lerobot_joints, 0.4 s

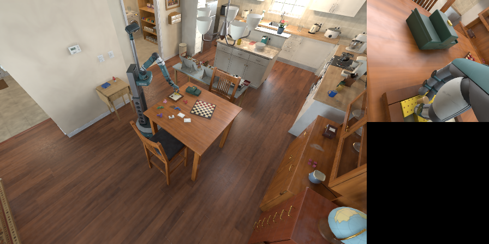R joints 12 35 124 -17 -13, 548 -95 40, -1 -13 -99, 100 -3 -1, 16, tips 15 31 125, 24 62 125, 7 63 125. Torso joints 831. Base. Camera 741 -1996 1535, -3 65 -76, 100 5 1
{"j1.pos": 11.9, "j2.pos": 35.4, "j3.pos": 124.2, "j4.pos": -16.7, "j5.pos": -12.5, "grip.pos": 17, "thumb_x.pos": 15.2, "thumb_y.pos": 31.2, "thumb_z.pos": 124.5, "index_x.pos": 24.3, "index_y.pos": 61.8, "index_z.pos": 125.1, "middle_x.pos": 6.8, "middle_y.pos": 62.6, "middle_z.pos": 125.1, "t1.pos": 831.1, "forward.pos": 0.0, "left.pos": 0.0, "turn_left.pos": 0.0}

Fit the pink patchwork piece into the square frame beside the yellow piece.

{"j1.pos": 11.9, "j2.pos": 34.8, "j3.pos": 124.4, "j4.pos": -16.3, "j5.pos": -12.5, "grip.pos": 25, "thumb_x.pos": 15.3, "thumb_y.pos": 26.6, "thumb_z.pos": 124.4, "index_x.pos": 24.3, "index_y.pos": 66.8, "index_z.pos": 125.1, "middle_x.pos": 6.8, "middle_y.pos": 67.1, "middle_z.pos": 125.1, "t1.pos": 831.1, "forward.pos": -0.3, "left.pos": 0.0, "turn_left.pos": 0.0}
